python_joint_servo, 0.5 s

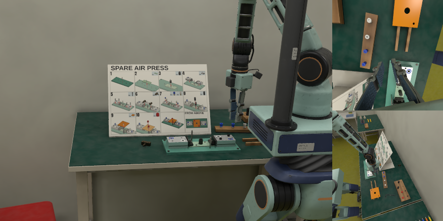R joints -48 32 -34 130 38 28 53, 380 111 99, 1 0 -100, -94 -35 -1, 24. Torso joints 358. Base. Camera -1107 630 649, 93 -15 -33, -15 -99 3
arm.servo_j([-0.833, 0.554, -0.594, 2.261, 0.664, 0.492, 0.929])
arm.gripper.move(0.024)
torso.move(0.358)
base.move(0.000, 0.000, 0.000)

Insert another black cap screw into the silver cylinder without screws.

arm.servo_j([-0.397, 0.646, -0.438, 1.982, 0.457, 0.603, 0.191])
